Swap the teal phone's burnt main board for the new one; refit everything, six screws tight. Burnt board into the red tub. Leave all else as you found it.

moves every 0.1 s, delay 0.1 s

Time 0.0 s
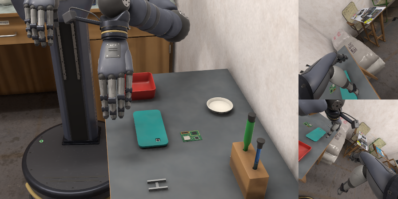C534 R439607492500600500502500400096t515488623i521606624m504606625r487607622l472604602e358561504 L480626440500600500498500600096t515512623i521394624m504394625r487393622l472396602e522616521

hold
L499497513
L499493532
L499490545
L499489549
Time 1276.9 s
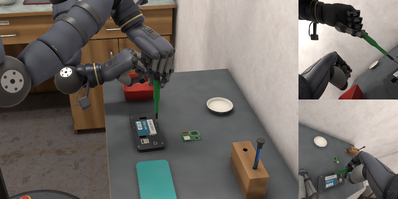C534 R507618445497599485590496456002t515534624i516559625m506545563r490543556l478542550e436592402 L506632476584549524449586503000t521456580i518452625m506457574r490460567l478461560e440595537

R499503498500475501500
R499503498500468500500e496490461
R499503499500466500500
R499503499501465501500
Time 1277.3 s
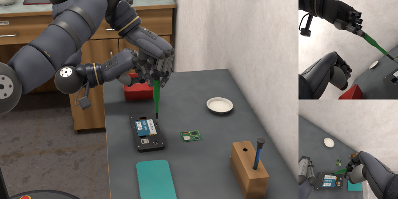C534 R507618445502599484599496487002t515534624i516559625m506545563r490543556l478542550e435590392 L506632476584549524449586503000t521456580i518452625m506457574r490460567l478461560e440596537

R499503499501464501500
R500503499500466500500
R500503499500472500500
R500503499501480500500
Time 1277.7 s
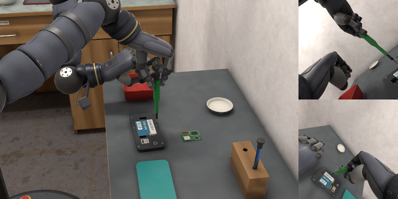C534 R507618445509599487593496537002t515534624i516559625m506545563r490543556l478542550e434582377 L506632475584549524449586503000t521456580i518452625m506457574r490460567l478461560e440596537

R500503499501489501500
hold
R500503500500499500500
hold
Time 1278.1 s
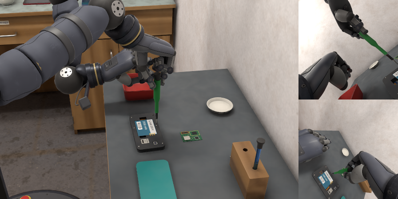C534 R507618445511599489584496554002t515534624i516559625m506545563r490543556l478542550e435578372 L506632475584549524449586503000t521456580i518452625m506457574r490460567l478461560e440596537

hold
R499503499500493501500
R499503499500484501500
R500503498499475500500
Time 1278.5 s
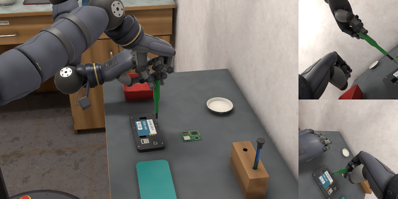C534 R507618445512599490582496557002t515534624i516559625m506545563r490543556l478542550e435578371 L506632476584549524449586503000t521456580i518452625m506457574r490460567l478461560e440596537

R500503498500469500500
R500503498500466501500
R501503498500465501500
R501504498500465501500
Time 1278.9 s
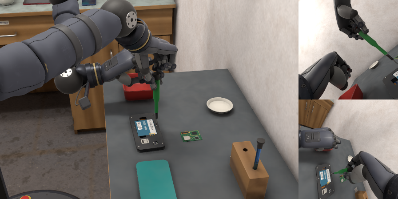C534 R507618445515599495551497586002t515534624i516559625m506545563r490543556l478542550e440568364 L506632475584549524449586503000t521456580i518452625m506457574r490460567l478461560e440596537

R501503499500466501500
R501503499500472500500
R501503499501479500500
R500503499500488501500
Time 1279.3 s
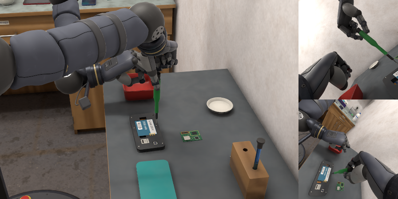C534 R508618445516599503503497600002t515534624i516559625m506545563r490543556l478542550e448561364 L506632476584549524449586503000t521456580i518452625m506457574r490460567l478461560e440596537

hold
hold
R500503500500500500500
R500503500500499500500
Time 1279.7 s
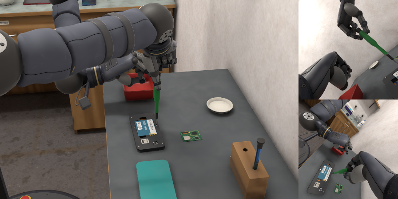C534 R508618445515599504497497600002t515534624i516559625m506545563r490543556l478542550e449561364 L506632475584549524449586503000t521456580i518452625m506457574r490460567l478461560e440596537

R500503500500493500500
R500503500500485500500
R500503500500476500500
R501503499499469501500
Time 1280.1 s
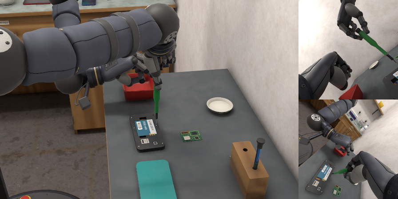C534 R507618445515599506482496598002t515534624i516559625m506545563r490543556l478542550e450561366 L506632475584549524449586503000t521456580i518452625m506457574r490460567l478461560e440596537

R501503500499465501500
R501503500500464500500e526494525
R501503500500464500500
R501503499499466500500
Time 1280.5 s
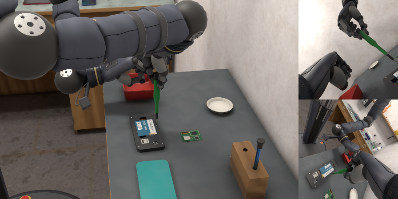C534 R508618445510599513437497577002t515534624i516559625m506545563r490543556l478542550e459560374 L506632476584549524449586503000t521456580i518452625m506457574r490460567l478461560e440595537

R500503500499472501500
R500503500500479501500
R500503500500488500500
hold
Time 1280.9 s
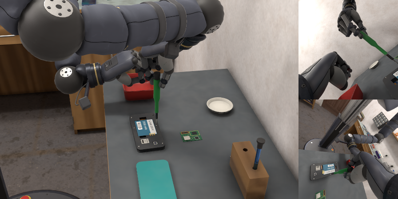C534 R508618445504599515413496549002t515534624i516559625m506545563r490543556l478542550e468558384 L506632476584549524449586503000t521456580i518452625m506457574r490460567l478461560e440595537

hold
R500501499
R500500499
R501498500
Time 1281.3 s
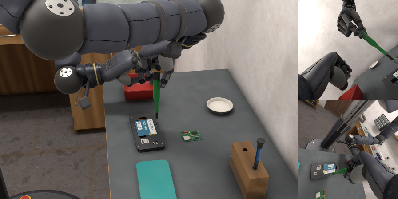C534 R507618445504599515412497548003t515534624i516559625m506545563r490543556l478542550e468558384 L506632475584549524449586503000t521456580i518452625m506457574r490460567l478461560e440595537

R500496500500502500500
R499496500500511500500
R498499500500522500500
R498500500500536500500e478505471
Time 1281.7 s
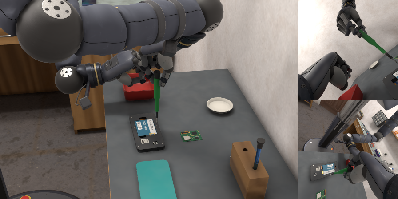C534 R508617445506599514418497557003t515534624i516559625m506545563r490543556l478542550e467558382 L506632476584549524449586503000t521456580i518452625m506457574r490460567l478461560e440595537

R499500500500547500500
R499499499500551500500
R499499500500552499500
R499500502500549499500
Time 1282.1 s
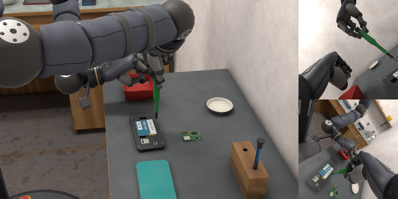C534 R507617445513599506472498596003t515534624i516559625m506545563r490543556l478542550e455560369 L506632475584549524449586503000t521456580i518452625m506457574r490460567l478461560e440596537

R499499503501545499500e470515488
R499499503501544499500e471523498
R500500501500544500500
R500500501500545500500
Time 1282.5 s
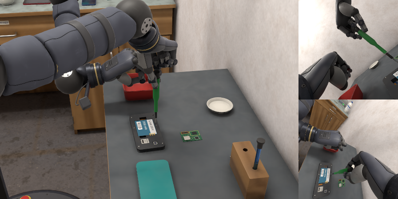C534 R507617445514599496546497589003t515534624i516559625m506545563r490543556l478542550e440567364 L506632475584549524449586503000t521456580i518452625m506457574r490460567l478461560e440595537

R501500502500548499500
R501500502500552499500
R501500501499553500500
R501500501499553500500
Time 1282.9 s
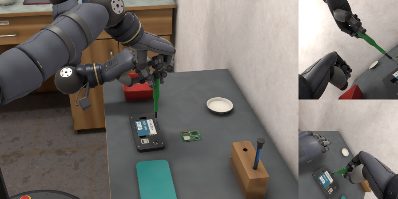C534 R507617445508599488593497535003t515534624i516559625m506545563r490543556l478542550e434582377 L506632475584549524449586503000t521456580i518452625m506457574r490460567l478461560e440595537

R502500501499553500500
R501500501499550500500
R500500501498541500500
R499500501498528501500
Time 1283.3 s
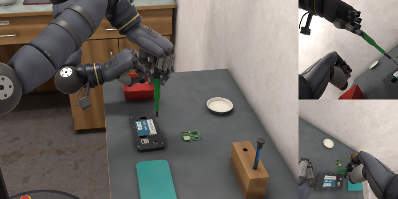C534 R507617445499599486594497466003t515534624i516559625m506545563r490543556l478542550e435592400 L506632476584549524449586503000t521456580i518452625m506457574r490460567l478461560e440595537

R500501500499514501500
hold
R500501499
hold
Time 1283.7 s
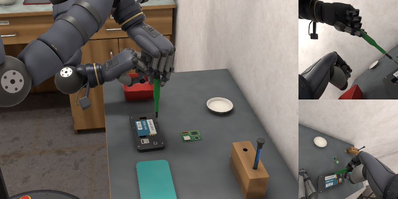C534 R507617445496599485589497455003t515534624i516559625m506545563r490543556l478542550e436592404 L506632475584549524449586503000t521456580i518452625m506457574r490460567l478461560e440595537

hold
hold
hold
hold
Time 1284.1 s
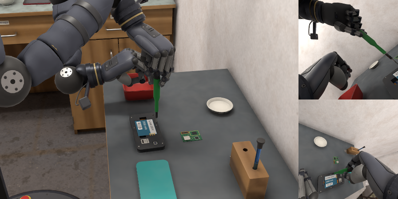C534 R507617445496599485589497455003t515534624i516559625m506545563r490543556l478542550e436592404 L506632475584549524449586503000t521456580i518452625m506457574r490460567l478461560e440595537

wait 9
R500501500
hold
R500502500
R500502500
